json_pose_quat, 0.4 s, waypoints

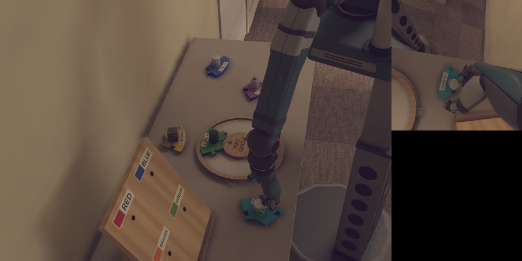R 119 507 986, 58 -17 -80, -77 22 -60, 40, tips 16 13 124, 22 66 96, 5 70 101. Base. Camera -274 1238 2039, 45 -56 -70, -83 -55 -9
{"arm": {"position": [0.119, 0.507, 0.986], "rotation": [0.189, -0.569, 0.758, -0.256], "gripper": 0.040, "thumb": [0.016, 0.013, 0.124], "index": [0.022, 0.066, 0.096], "middle": [0.005, 0.070, 0.101]}, "base": [0.000, 0.000, 0.000]}

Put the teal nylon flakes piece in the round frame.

{"arm": {"position": [0.109, 0.515, 0.974], "rotation": [0.184, -0.554, 0.769, -0.259], "thumb": [0.015, 0.013, 0.124]}}
